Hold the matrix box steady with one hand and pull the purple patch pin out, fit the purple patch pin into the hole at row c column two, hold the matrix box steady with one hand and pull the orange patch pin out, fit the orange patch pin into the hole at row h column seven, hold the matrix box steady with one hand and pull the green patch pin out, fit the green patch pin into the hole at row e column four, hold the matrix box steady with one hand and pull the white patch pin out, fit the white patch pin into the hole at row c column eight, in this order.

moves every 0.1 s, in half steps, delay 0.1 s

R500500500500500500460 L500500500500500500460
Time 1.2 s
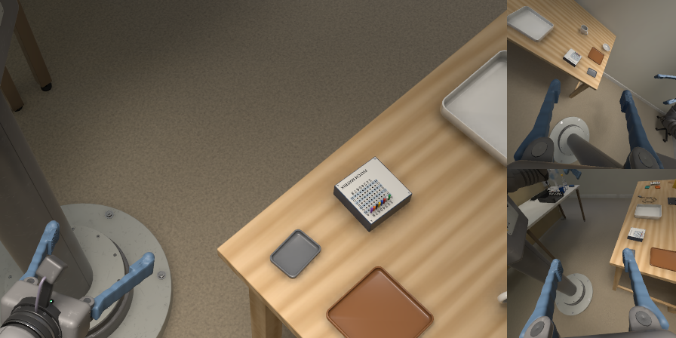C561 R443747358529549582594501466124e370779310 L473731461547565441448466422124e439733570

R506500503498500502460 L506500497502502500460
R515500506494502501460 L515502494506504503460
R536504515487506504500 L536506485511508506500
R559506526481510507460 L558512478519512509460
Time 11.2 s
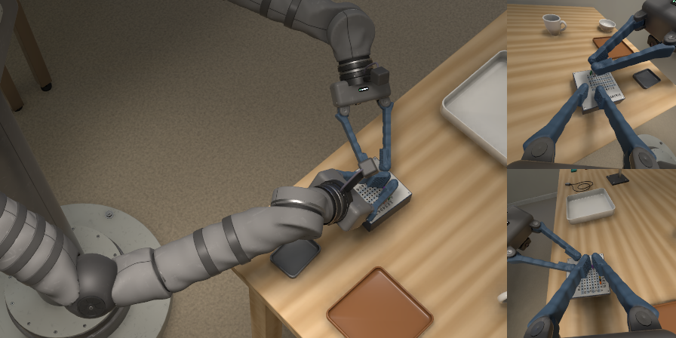C561 R552811413565557550561500420002e431788359 L549817423520554418403500477014e459765504

R500502500
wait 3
R502504500
R500508500
R500510500
R500510500
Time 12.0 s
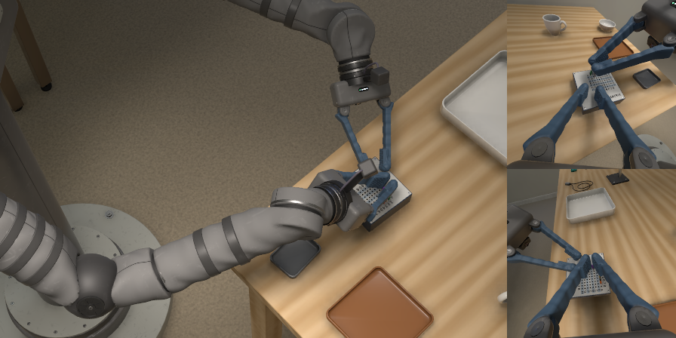C561 R552812413565557550561500420002e430789359 L549817423520554418403500477014e459765504

R502508500
R502508500
R502508500
R500508500
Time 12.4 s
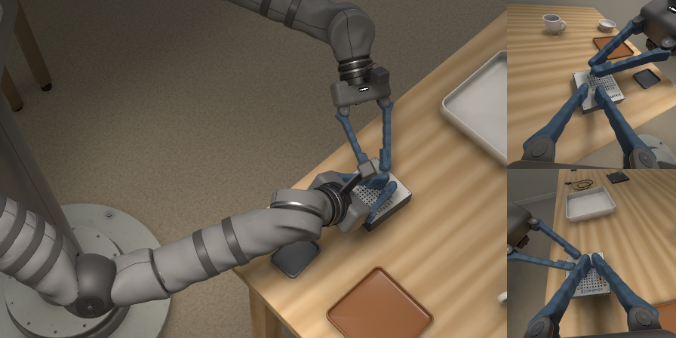C561 R552813413565557550561500420002e430789359 L549817423520554418403500477014e459765504

hold
R500506500
hold
hold
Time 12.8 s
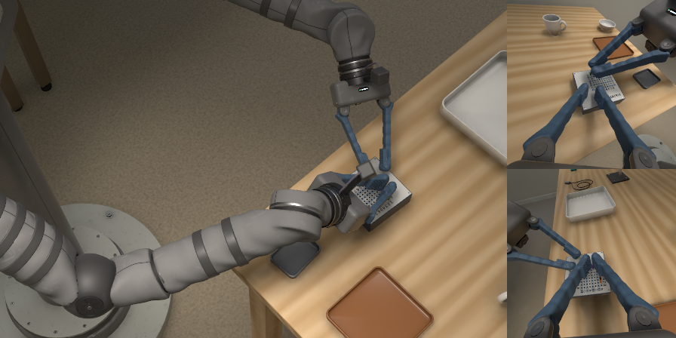C561 R552813413566557550561500420002e430789359 L549817423520554418403500477014e459765504

R502506500
R502508500
R502508500
R502508500
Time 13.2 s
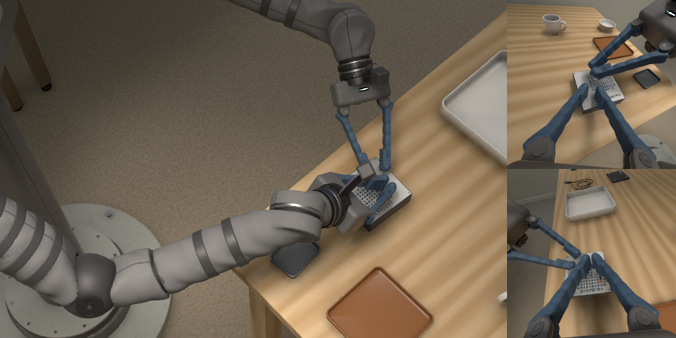C561 R552814413565557550561500420002e430789359 L549817423520554418403500477014e459765504

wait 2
R502506500500500502510
R502504500500500502504
hold
R502504498
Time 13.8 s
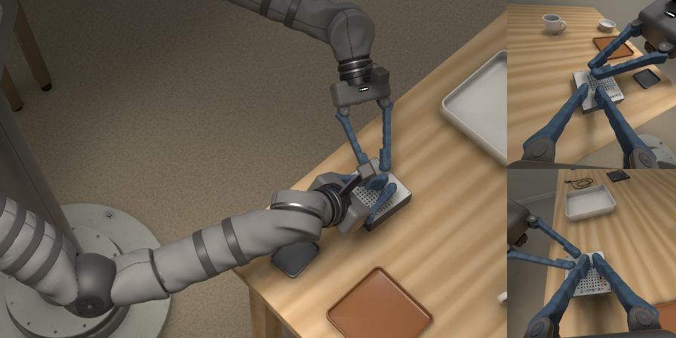C561 R552814414565557550561500421010e430789359 L549817423520554418403500477014e459765504

hold
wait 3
R502496498
R503488496
R505482495
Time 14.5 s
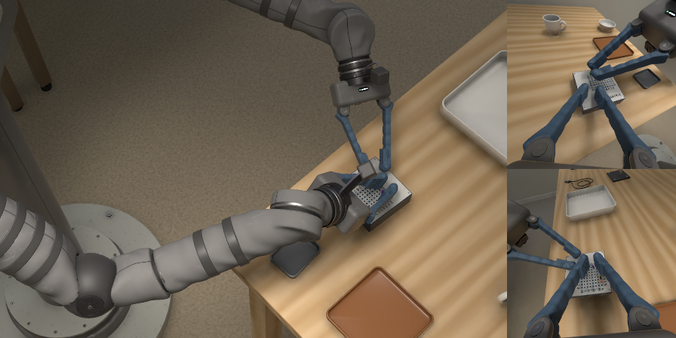C561 R552813413565558550561500420010e430789359 L549817423520554418403500477014e459765504

R507480495
R512486489
R514494486
R512502487
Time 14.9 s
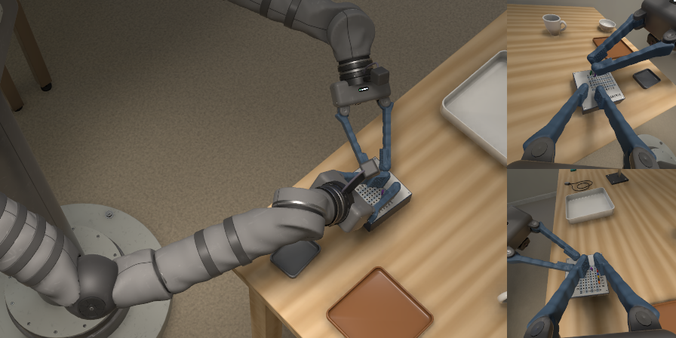C561 R553810412565558549561500420010e432787358 L549817423520554418403500477014e459765504

R507506493
R502510498
R502512500
R500514500
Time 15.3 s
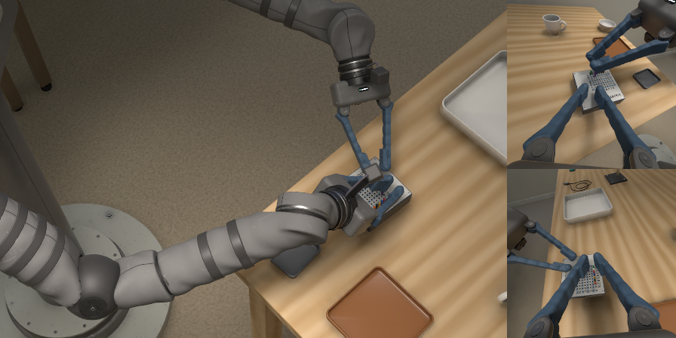C561 R554811411565558550561500421010e432787358 L549817423520554418403500477014e459765504

R500514500
R500516500
R500520500
R500520500
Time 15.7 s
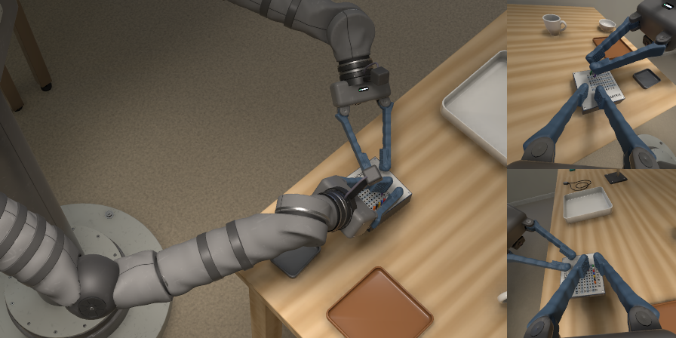C561 R554813411565557550561500420010e431787358 L549817423520554418403500477014e459765504

R500520500
hold
R500512500
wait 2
R500502500
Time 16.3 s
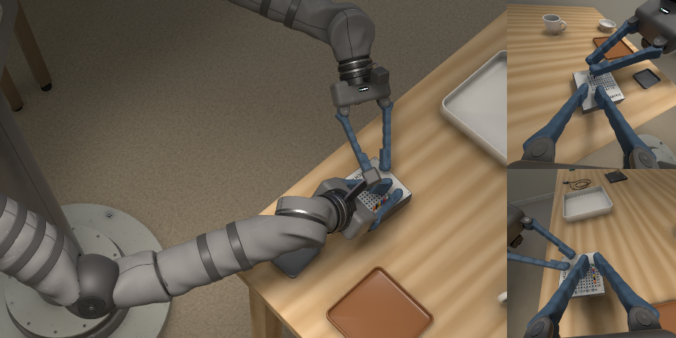C561 R554814411565557550561500420010e431788358 L549817423520554418403500477014e459765504

R498492498
R487486490e489506490
R478482481
R471492476
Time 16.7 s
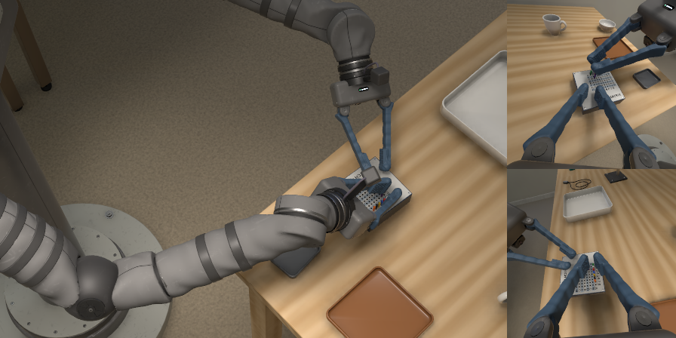C561 R552812410565558550561500420010e430788357 L549817423520554418403500477014e459765504

R473502476
R482512485
R491518491
R499518496
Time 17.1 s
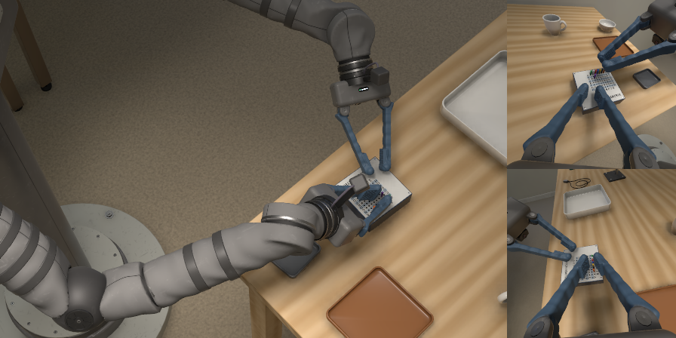C561 R548813407565558550561500420010e426790354 L549817423520554418403500477014e459765504

R500514498
hold
hold
hold
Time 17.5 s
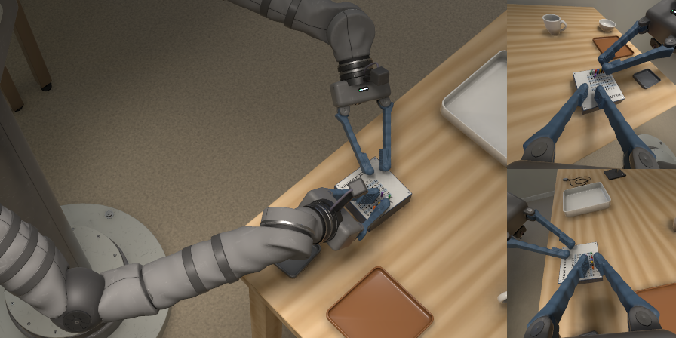C561 R548814407565558550561500420010e426790354 L549817423520554418403500477014e459765504

hold
R502502500
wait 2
R502506500
R502510498
R502512498
hold
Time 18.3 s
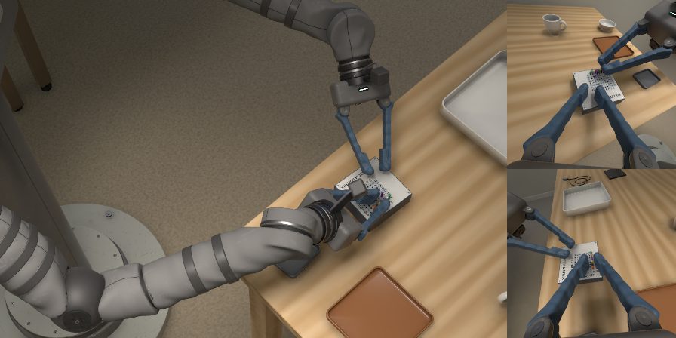C561 R548815406565558550561500420010e426791354 L549817423520554418403500477014e459765504

R500506500
hold
R500504500500500500490
R502502500
hold
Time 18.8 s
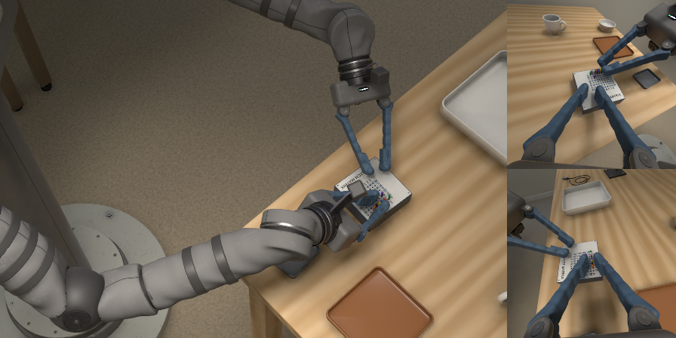C561 R548816406565558550561500420010e425791354 L549817423520554418403500477014e459765504

hold
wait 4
R502498500
R502494500
R502488500
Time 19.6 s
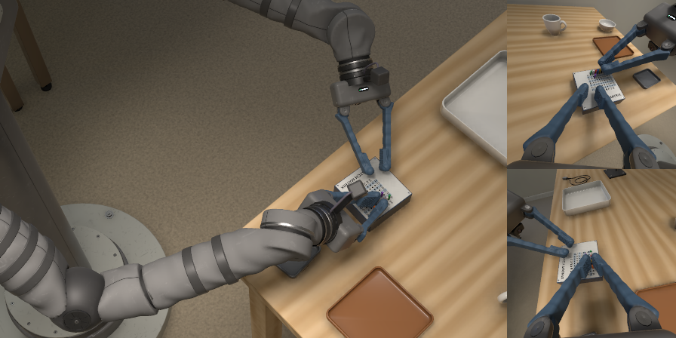C561 R548816406565558550561500420002e426791354 L549817423519554418403500477014e459765504

R502482500
R502476500
R502474500
R502474500
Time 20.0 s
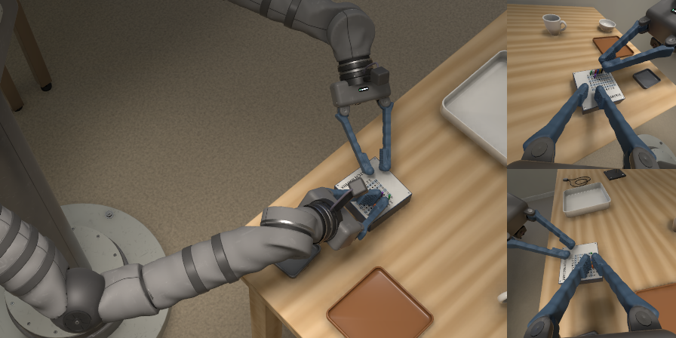C561 R548812406565557550561500420002e426790353 L549817423520554418403500477014e459765504

R502476500
R502476498
R500480500
R495488507
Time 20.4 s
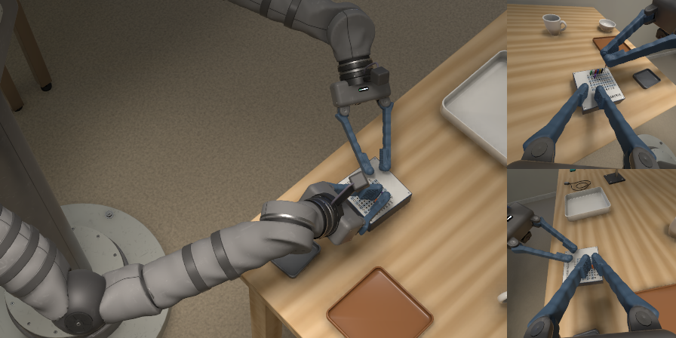C561 R548808407565557550561500420002e427789352 L549817423520554418403500477014e459765504

R487494518
R480500530
R473502539
R473508537e481522518
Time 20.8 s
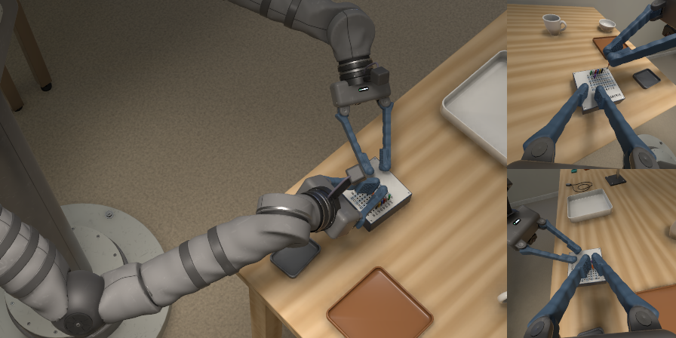C561 R546807410565558549561500420002e426790353 L549817423520554418403500477014e459765504

R478512531e481520518
R485520520
R495524509
R499520504
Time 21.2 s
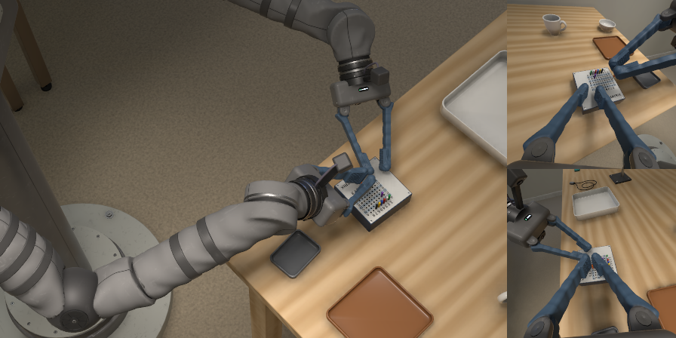C561 R542809415565557550561500420002e423793355 L549817423520554418403500477014e459765504

R502516500
hold
hold
hold
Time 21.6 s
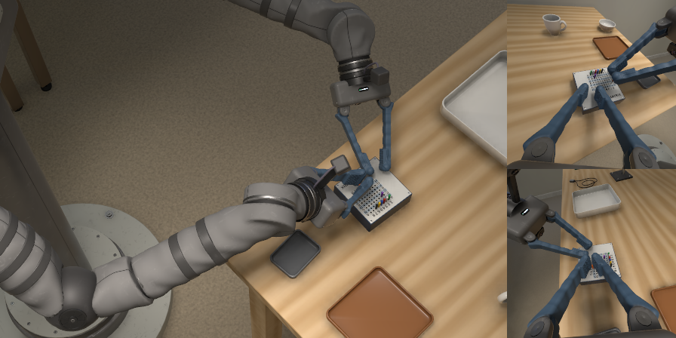C561 R542811415565558550561500420002e423793356 L549817423520554418403500477014e459765504

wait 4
R500504500
R500508500
R500510500
R502510500
R502508500
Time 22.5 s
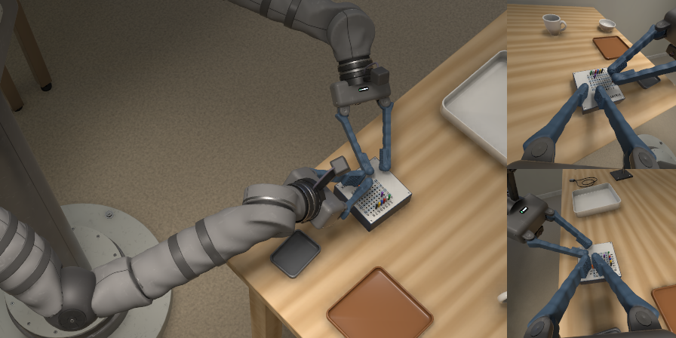C561 R541812415565558550561500420002e422793356 L549817423520554418403500477014e459765504

R502508500
R502508500
R502508500
hold
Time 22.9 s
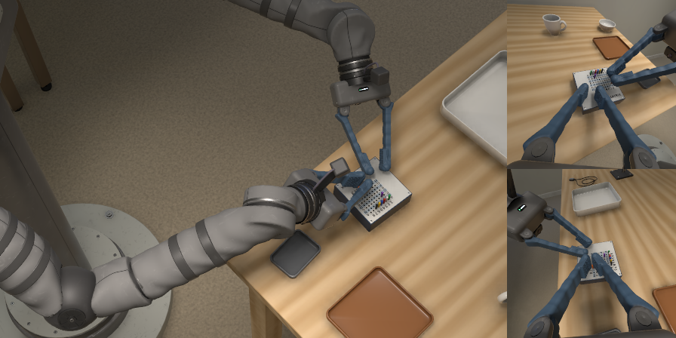C561 R542813415565557550561500421002e422794356 L549817423520554418403500477014e459765504

hold
hold
R502508500
R500510500
R500514500
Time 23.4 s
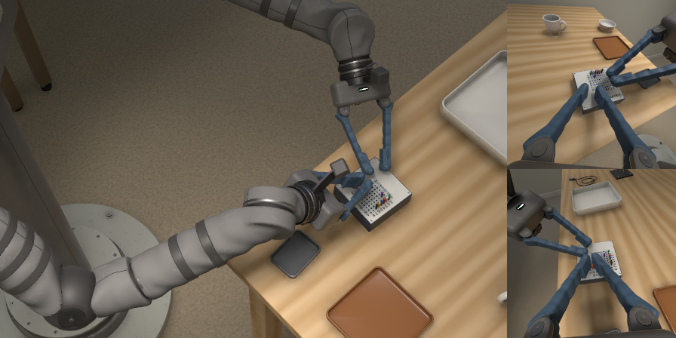C561 R542813415565557550561500420002e422794356 L549817423520554418403500477014e459765504

R500516500
R500516500
R500518500
R500518500
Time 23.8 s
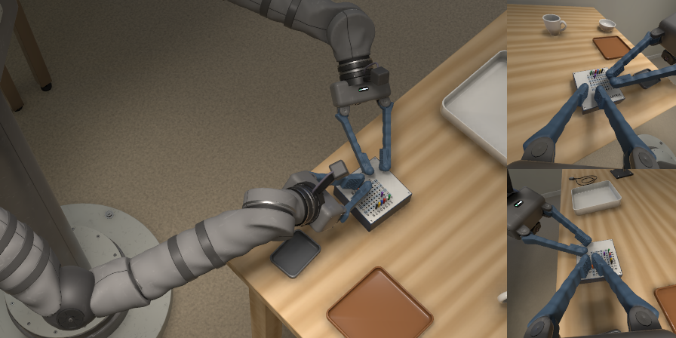C561 R541815415565557550561500421002e421794356 L549817423520554418403500477014e459765504

R500518500
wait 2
R502506500
R502502500
R502500500
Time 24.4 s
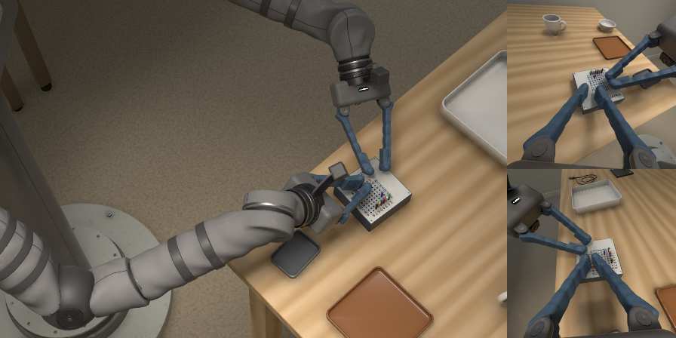C561 R542816415565557550561500421002e421794356 L549817423520554418403500477014e459765504

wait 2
R500506500
R500510500
hold
R500510500500500500510
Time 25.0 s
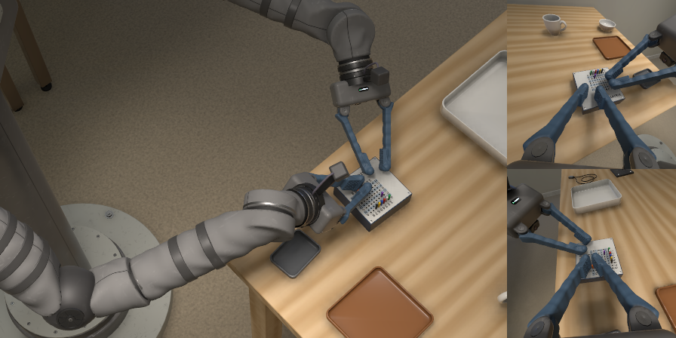C561 R542816415565557550561500420002e421794356 L549817423520554418403500477014e459765504

R500508500500500500504
R500504500
hold
hold
hold
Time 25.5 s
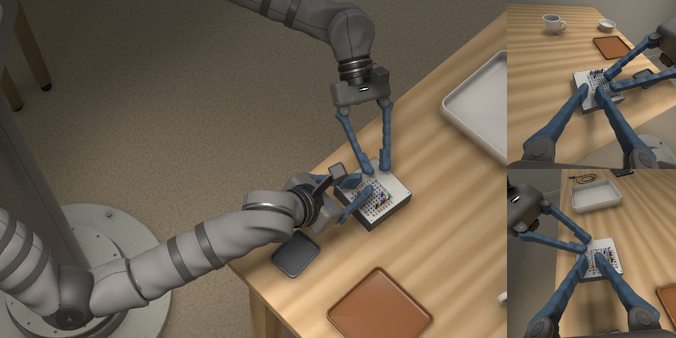C561 R541816415565557550561500420010e421795356 L549817423520554418403500477014e459765504

hold
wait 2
R502490500
R504480499500502502500
R515472496497508506500
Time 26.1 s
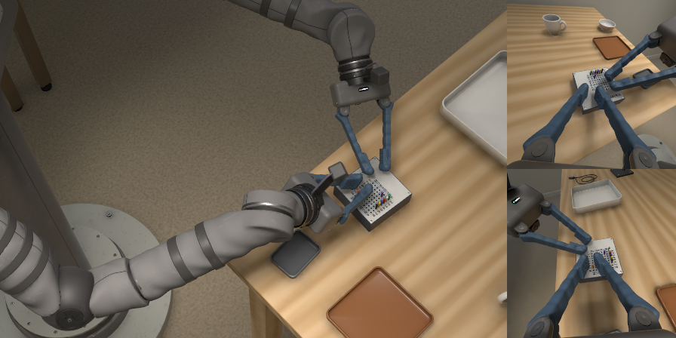C561 R541815415565557550560500420010e421794356 L549817423520554418403500477014e459765504

R527474494497516510500e532478504
R537482493494522511500e544470502
R542494492494526513500e551458493
R542500492492526513500e558442476
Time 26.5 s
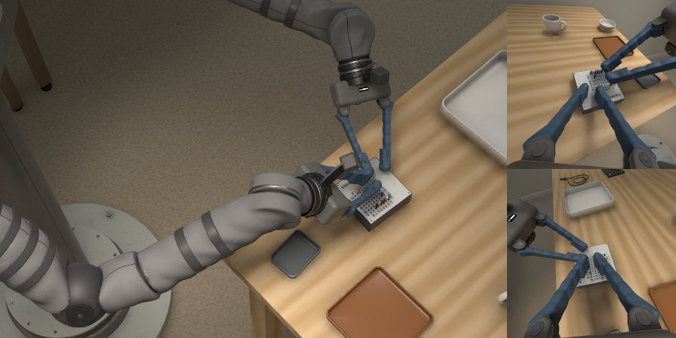C561 R546811414567562541552501414010e428790356 L549817423520554418403500477014e459765504

R540502491492526511500e561432468
R536502491492522511500e559428468
R532504490495520509500e552434477
R528504490497516510500e544444488
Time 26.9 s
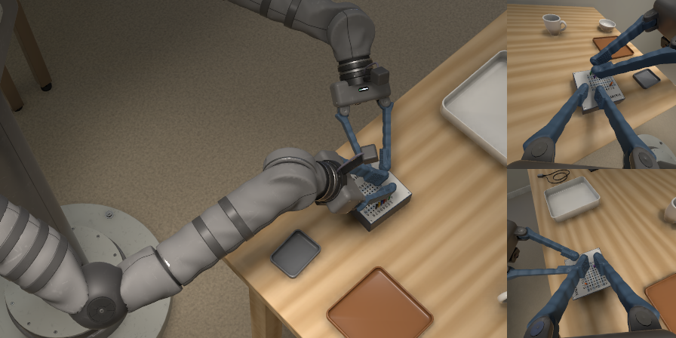C561 R552811413568568529539500408010e438778351 L549817423519554418403500477014e459765504

R523508491497514508500e535456497
R517512494e522472499
R510518497e512484500
R506518499e506490497
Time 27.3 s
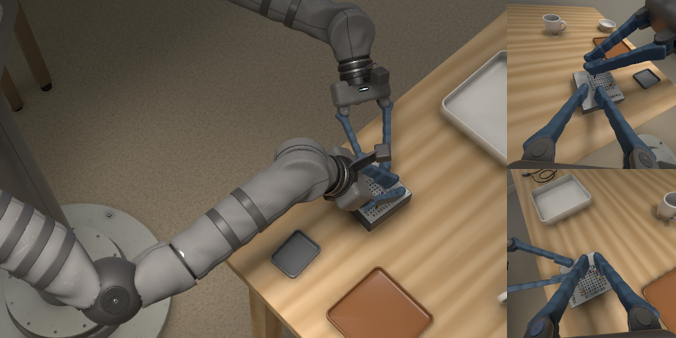C561 R555813411567570524533500406010e442773351 L549817423519554418403500477014e459765504

R502514498e505490495
hold
R500506500
R502502500500500500500
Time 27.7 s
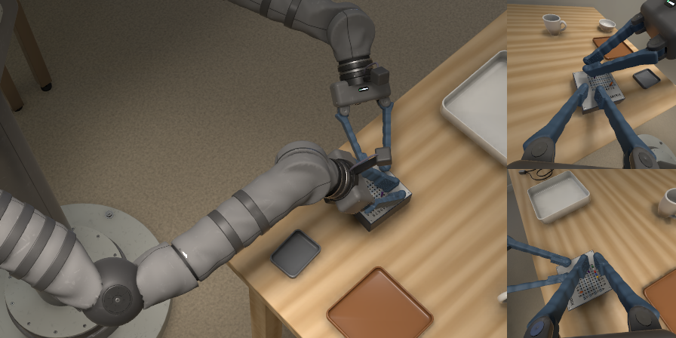C561 R556815411567570524533500406010e442771350 L549817423519554418403500477014e459765504

hold
R502502500
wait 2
R502506500
R500510500e503494496
R500512500e505490493
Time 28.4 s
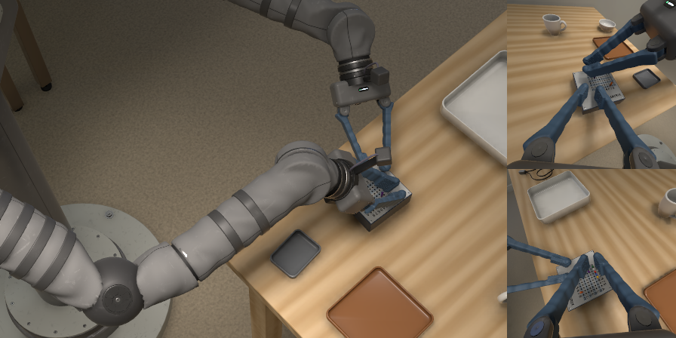C561 R556815411567570524533500406010e442772350 L549817423519554418403500477014e459765504

Re505486491
hold
hold
hold
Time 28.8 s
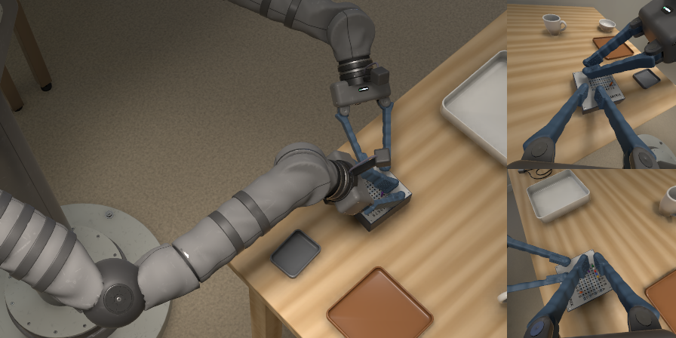C561 R556816411567570524533500406010e443770349 L549817423519554418403500477014e459765504

R502504498500500500490
hold
hold
hold
hold
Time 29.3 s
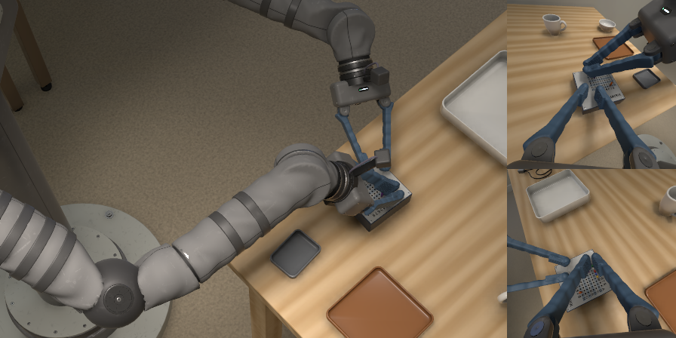C561 R556816411567570524533500406002e443770349 L549817423519554418403500477014e459765504

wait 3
R502498500
R502494500
R502488500
R502480500
R502474500
R502472500
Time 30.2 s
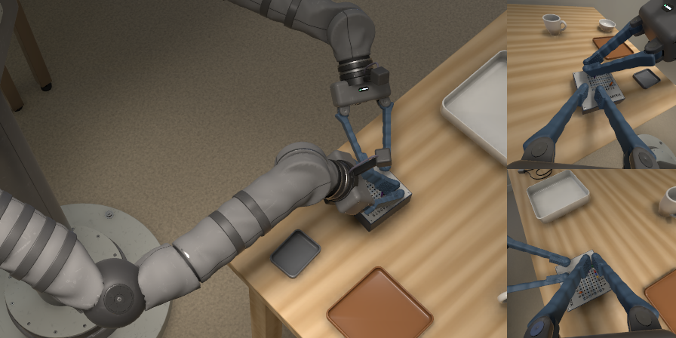C561 R556814411567570523533500406002e444769348 L549817423519554418403500477014e459765504

R502476500
R500476500e510478489
R500476500e512472487
R500480500e512472485
